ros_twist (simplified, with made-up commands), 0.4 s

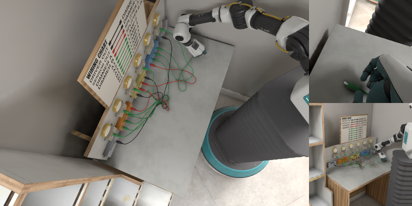R 108 -567 798, -20 -22 -96, -46 88 -11, 10, tips 18 29 106, 18 65 108, 7 43 74, -10 40 66, -22 39 60. Base. Camera 581 -51 1985, -8 -28 -96, -89 46 -6

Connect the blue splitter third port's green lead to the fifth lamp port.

twist: {linear: {x: -0.002, y: -0.005, z: -0.040}, angular: {x: 0.01, y: 0.00, z: 0.00}}
gripper: {position: 0.010}
thumb: {thumb_x: 0.000, thumb_y: 0.000, thumb_z: 0.000}
index: {index_x: 0.000, index_y: 0.000, index_z: 0.000}
middle: {middle_x: 0.000, middle_y: 0.000, middle_z: 0.000}
ring: {ring_x: 0.000, ring_y: 0.000, ring_z: 0.000}
little: {little_x: 0.000, little_y: 0.000, little_z: 0.000}
cmd_vel: {linear: {x: 0.000, y: 0.000}, angular: {z: 0.000}}
